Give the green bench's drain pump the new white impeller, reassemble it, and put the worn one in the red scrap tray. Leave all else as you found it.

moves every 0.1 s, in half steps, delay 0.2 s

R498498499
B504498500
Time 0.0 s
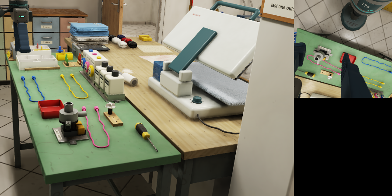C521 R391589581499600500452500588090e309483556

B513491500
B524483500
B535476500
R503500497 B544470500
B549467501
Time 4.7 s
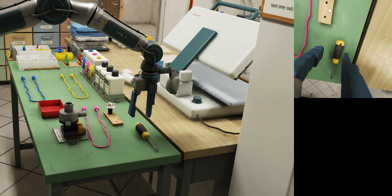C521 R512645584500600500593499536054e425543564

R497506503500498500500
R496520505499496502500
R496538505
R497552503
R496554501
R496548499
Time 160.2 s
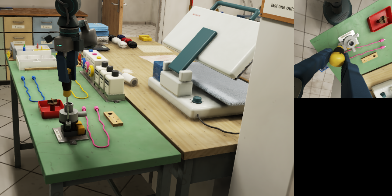C521 R444604554503600502553496584031e364485547

R498504489499622497500
R496504488501622498500
R493504489500622500500
R491504490498614499500
R491504495498574499500
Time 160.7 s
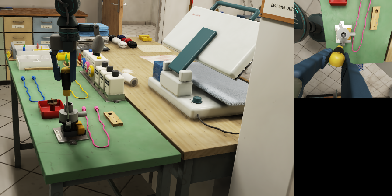C521 R444604551503600498599497489031e363485547

hold
hold
hold
R498494499
R498486499498494499500
R499486502498452499500
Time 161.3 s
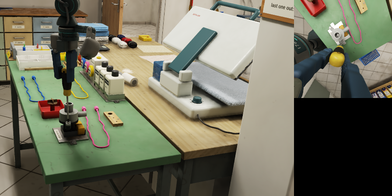C521 R443604550502600497591497458031e363485547

R500492506500406500500
R503496510500384500500
R503496510500380500500
R498498512500380500500
R494498511502380501500
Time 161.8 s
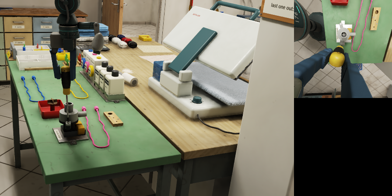C521 R444603552504600499593496536031e362484547

R492496510502380501500
R492496510500380500500
R490498509500380500500
R487498506500380500500
R487498502500380500500
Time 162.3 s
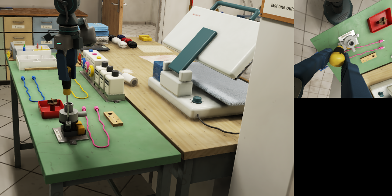C521 R443603555502600504509496600031e362484547

R487496502498380499500
R487498500498380499500
R486498497497380501500
R487498494499380502500
R490496492500380500500
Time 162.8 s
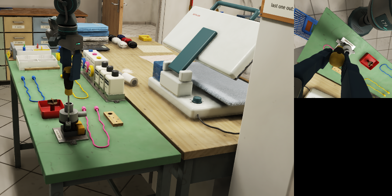C521 R440603555498600504415496552031e362484547

R492498491500380500500
R492498491498380499500
R497498490498380499500
R499496489498380499500
R501496490498380499500
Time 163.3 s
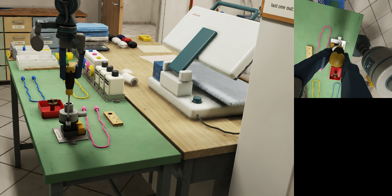C521 R439603552496600500416496447031e362484547

R503498492498388499500
R499506496498428499500
R498512499501482498500
R495510503501546498500
R492506506500594500500
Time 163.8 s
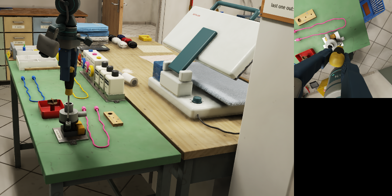C521 R440604551498600497474497403031e363484547

R494504511500616500500
R496504511500622500500
R498504512502622501500
R499504510503622499500
R501504509503622499500
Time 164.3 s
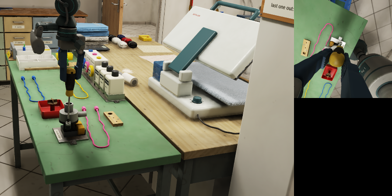C521 R439604553496600500405496469031e364485547

R504504508503622499500
R506504506503622499500
R507504504501622498500
R508504503501622498500
R508504501501622498500
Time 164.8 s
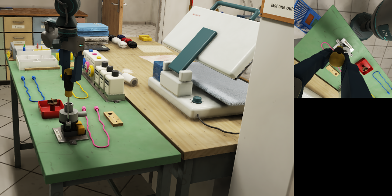C521 R441604555499600504430497571031e363485547

R510504497501622498500
R508504494501622498500
R507504492501622498500
R503504491501622498500
R501504490501622498500
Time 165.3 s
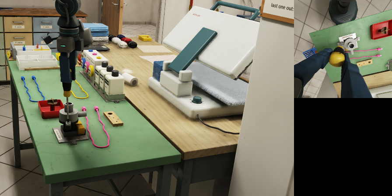C521 R443604554502600503533497594031e364485547

R499504489499622497500
R498504489498622499500
R496504488500622500500
R493504489500622500500
R491504490498614499500
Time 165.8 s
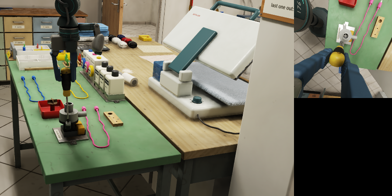C521 R444604552503600499599497512031e364485547

R491504495498574499500
hold
hold
hold
R496494499
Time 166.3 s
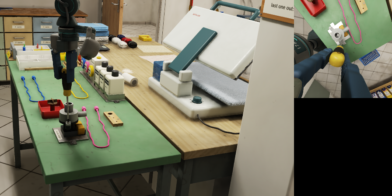C521 R443604550503600497591497459031e363485547

R496486499498494499500
R499486502498452499500
R502492507500406500500
R502496511500384500500
R501498511500380500500
R498496512500380500500
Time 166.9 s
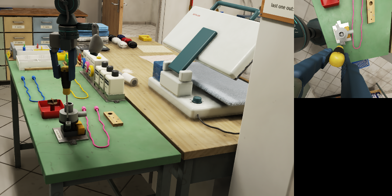C521 R444603551504600498599496514031e362484547

R496496511500380500500
R494496511500380500500
R491498508500380500500
R489498507500380500500
R487498506499380502500
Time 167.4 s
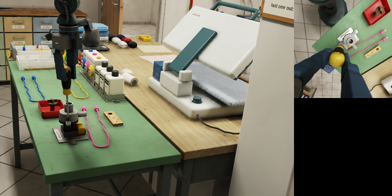C521 R443603554503600503531496595031e362484547

R486498504499380502500
R487498500500380500500
R488498498500380500500
R486496497499380502500
R489496496497380501500
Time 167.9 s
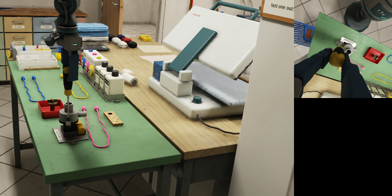C521 R441603555499600504428496570031e362484546

R490498492498380499500
R492498491500380500500
R493498489500380500500
R498498489498380499500
R499498489498380499500
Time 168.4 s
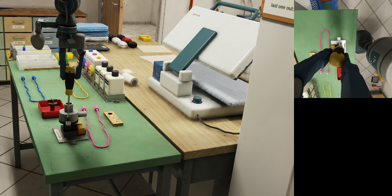C521 R439603553496600501406496467031e363484546

R501496492498380499500
R503498492498388499500
R501506496500428500500
R498512499501482498500
R495510503501546498500
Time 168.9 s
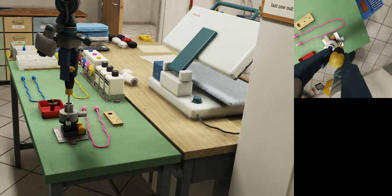C521 R440604550497600497475496403031e363484547

R492506506500594500500
R492504510500618500500
R494504511500622500500
R496504511500622500500
R501504511502622501500
